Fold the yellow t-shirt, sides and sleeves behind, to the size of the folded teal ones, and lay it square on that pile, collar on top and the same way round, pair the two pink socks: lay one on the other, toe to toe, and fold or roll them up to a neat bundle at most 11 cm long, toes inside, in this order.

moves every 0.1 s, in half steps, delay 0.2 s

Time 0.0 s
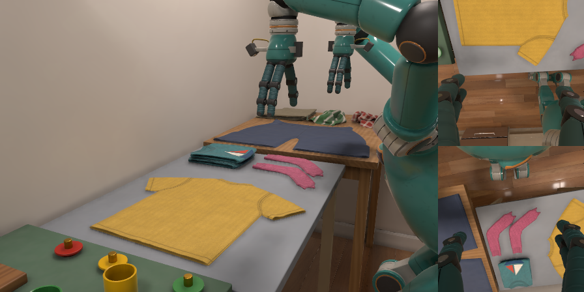C515 R591531538500600500445500416126t500425646i512574647m488574647e622491604 L532533456500600500554500584126t500575645i512426647m488426647e579497402

hold
B500502500
B500506500
B500511500
B500517500
B500523500
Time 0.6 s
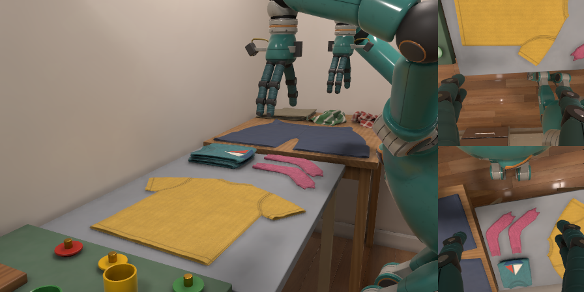C515 R590531537500600500445500416126t500425646i512574647m488574647e621491603 L531533455499600500554500584126t500575645i512426647m488426647e578497401

B500527500
B500531500
B500534500
B500535500
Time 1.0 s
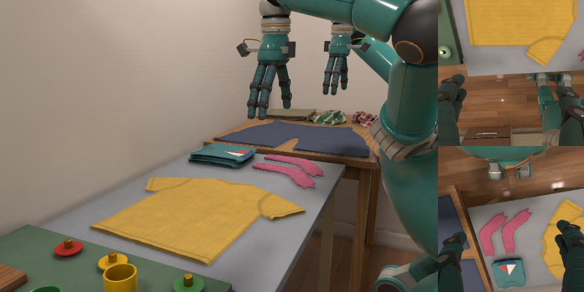C515 R585531529500600500445500416126t500425646i512574647m488574647e617491596 L526533446499600500554500584126t500575645i512426647m488426647e574497393

B500536500
B500536500
B500535500
B500533500
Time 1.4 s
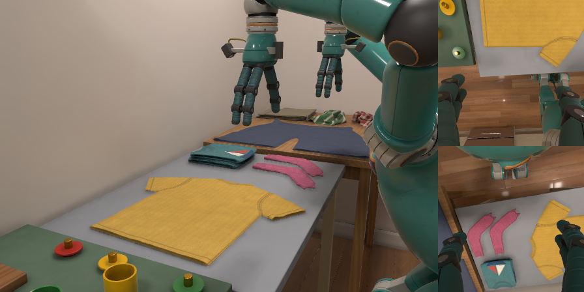C515 R576531516500600500445500416126t500425646i512574647m488574647e608491583 L517533433500600500554500584126t500575645i512426647m488426647e565497381

B500530499
B500526499
B500521500
B500516500
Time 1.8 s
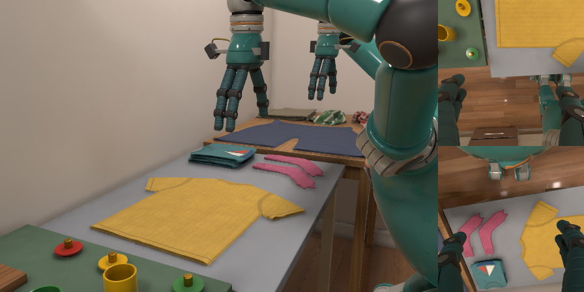C515 R569531504500600501445501416126t500425646i512574647m488574647e601491571 L510533421500600500554500584126t500575645i512426647m488426647e558497369

B500511500
hold
hold
hold
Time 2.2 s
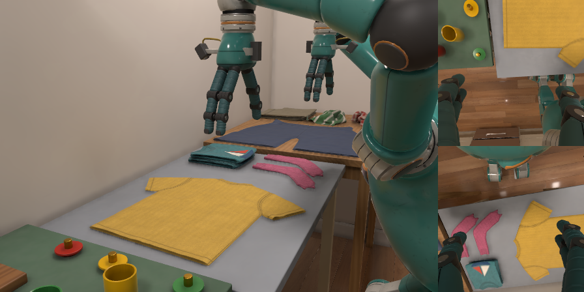C515 R565531499500600501445501416126t500425646i512574647m488574647e597491565 L506533416500600500554500584126t500575645i512426647m488426647e553497363

hold
hold
hold
B500503500
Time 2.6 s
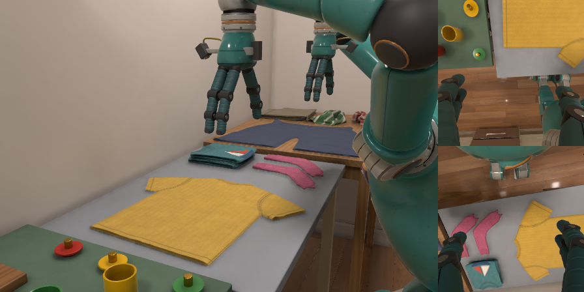C515 R566531499500600500445500416126t500425646i512574647m488574647e597491565 L506533417500600500554500584126t500575645i512426647m488426647e553497363

B501508501
B502515503
B503522504
B504527504
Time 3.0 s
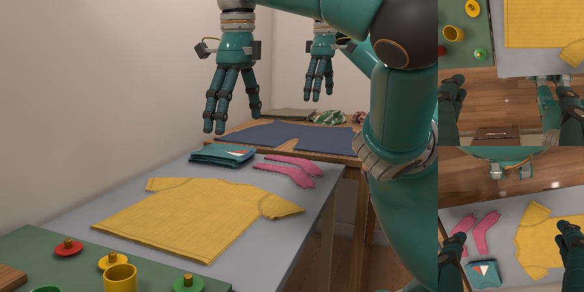C515 R565531498500600500445500416126t500425646i512574647m488574647e596491564 L506533415499600500554501584126t500575645i512426647m488426647e553497362

B504531505
B504534506
B505535506
B505534505
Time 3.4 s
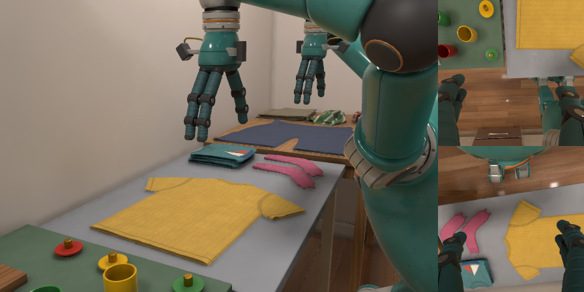C515 R556531488500600500446500416126t500425646i512574647m488574647e587491555 L498533404500600500553500585126t500575645i512426647m488426647e547497352

B504531505
B503528505
B503523504
B502516503
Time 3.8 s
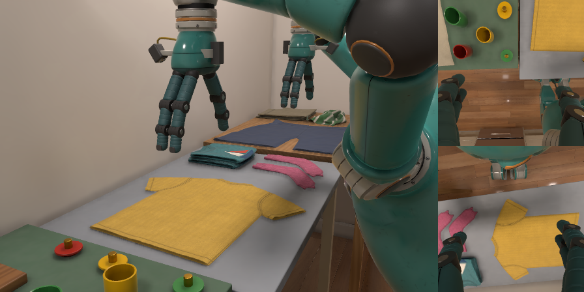C515 R546531475500600501448501415126t500425646i512574647m488574647e576491543 L489533391500600500552500586126t500575645i512426647m488426647e539497340

B502509501
hold
B500501500
B500501501
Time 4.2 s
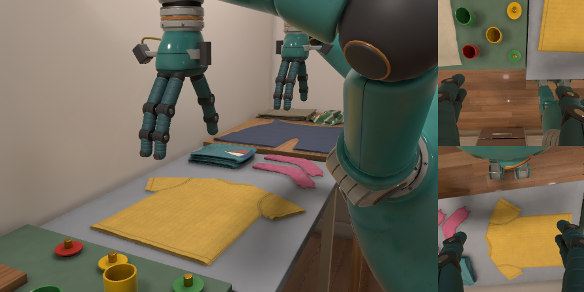C515 R542531470500600501448501414126t500425646i512574647m488574647e570491537 L486533385500600500551500586126t500575645i512426647m488426647e535497333

B500503501
B500504501
B501505500
B501505500
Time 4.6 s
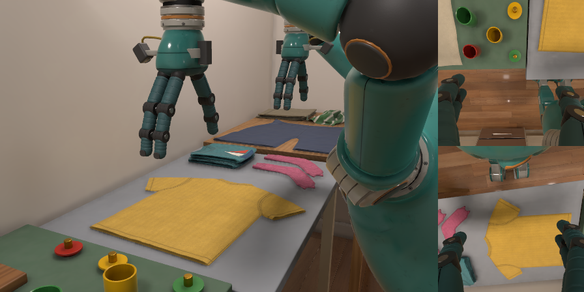C515 R541531469500600500448500414126t500425646i512574647m488574647e570491537 L486533384500600500551500586126t500575645i512426647m488426647e535497333

B501506501
B501507502
B501507501
B501508501
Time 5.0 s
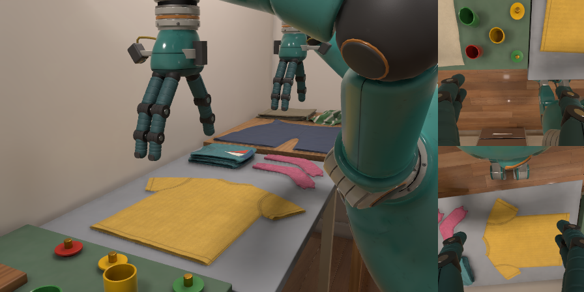C515 R540531467500600500449500414126t500425646i512574647m488574647e568491535 L484533382500600500551500586126t500575645i512426647m488426647e534497331

B501509501
B501509502
B501510502
B501510502
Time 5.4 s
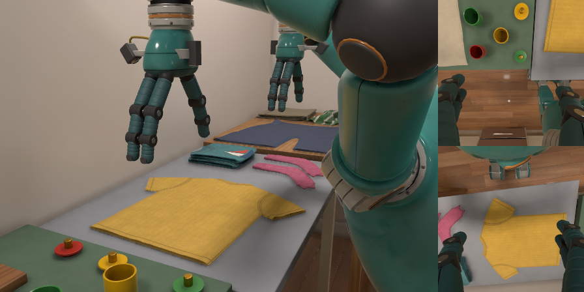C515 R538531464500600500449500414126t500425646i512574647m488574647e566491532 L482533379500600500550500586126t500575645i512426647m488426647e532497328

B502510501
B502511502
B502511502
B501511502
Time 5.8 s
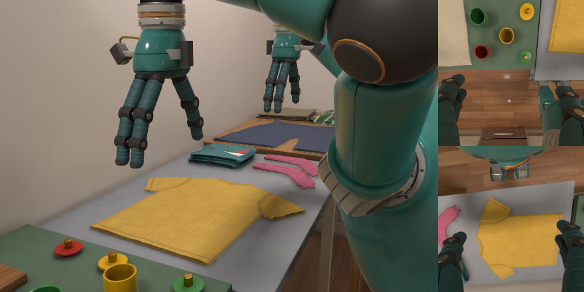C515 R535531460500600500449500414126t500425646i512574647m488574647e563491528 L480533375500600500550500587126t500575645i512426647m488426647e530497324

B501511501
B501511502
B502510502
B502510502
